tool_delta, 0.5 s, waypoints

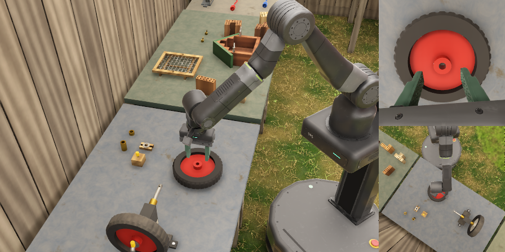R -5 1005 995, 0 100 0, -96 0 28, 56. Camera 1086, -2 66 75, 100 3 0

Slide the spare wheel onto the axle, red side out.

R503501540
